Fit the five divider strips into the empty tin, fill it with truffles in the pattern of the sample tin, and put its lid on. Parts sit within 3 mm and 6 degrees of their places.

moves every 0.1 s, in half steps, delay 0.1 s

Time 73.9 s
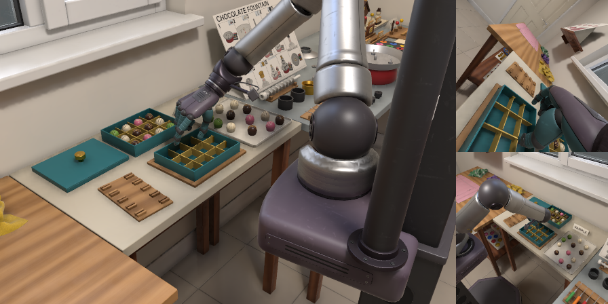C531 R475646512473596504428483433044t515506625i515585625m506544575r490540566l479539559e556537494

R532506579488548494500i500488500
R532506579488548494500t500510500i500489500
R530506580488548494500t501509500i500495500
R530506580490550493500t501504500
R530504580490550493500t501510498i501488498m500500499r500500499
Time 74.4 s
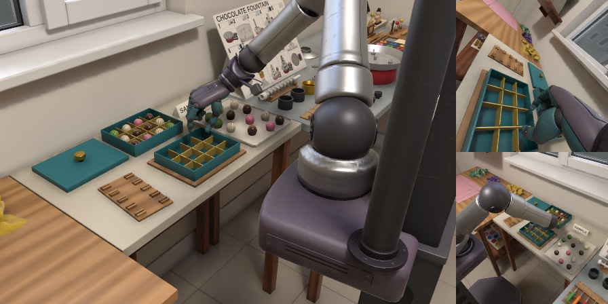C531 R482647528478598504409481463020t515522625i515570625m506544575r490540566l479539559e558538495

R530506580490550493500t500503500i500498500m500500499r499500500
R530504580488548494500t501514496i502487496m500500498r500500499l500500499
R530506580488548494500t499498501i499504501m500500501r500500501l500500501
R530506580488548494500m500500501
R530506580490550493500
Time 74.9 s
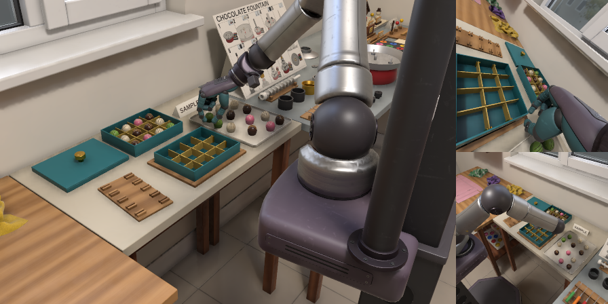C531 R488649545484599501401484498007t515531623i516563624m506543574r490540566l478539559e558540496

R529506576490548493500
R525504564491540494500t500499500i500501500
R519502548493530498500
R512500529496518498500
R507498512499510498500r500500499
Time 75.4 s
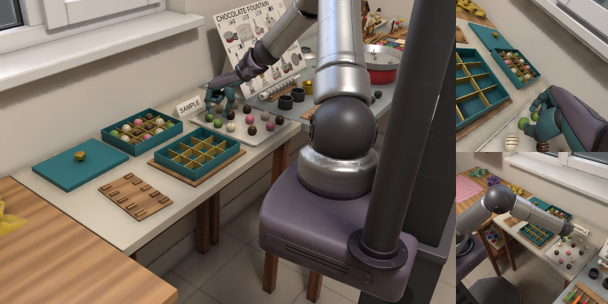C531 R493650559488599498404489527015t515526625i515567625m506544574r490540567l478539560e555542498

hold
hold
hold
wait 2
R500512497
R500526497
